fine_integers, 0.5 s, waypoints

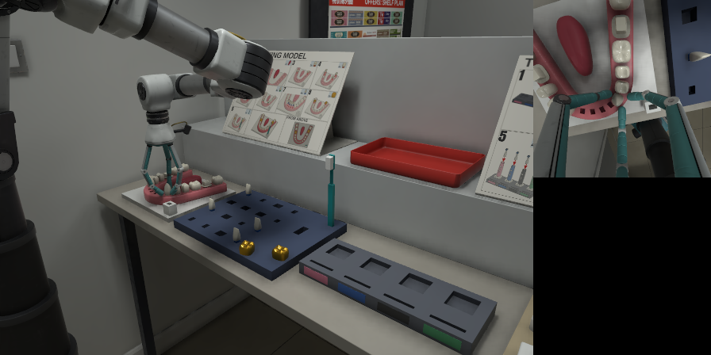R 444 -84 35, 0 0 -100, -93 -37 0, 29, tips 0 -28 200, 15 8 199, -15 8 199. Base. Camera -445 -721 466, 88 32 -36, 33 -94 -3
44399,-8380,3491,25994,-17631,0,2868,0,-2795,19975,1502,846,19896,-1482,841,19917,0,0,0

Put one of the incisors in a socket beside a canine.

44344,-8613,6240,25767,-17966,-24,3105,0,-2767,19973,1695,959,19925,-1674,955,19947,-3,12,0
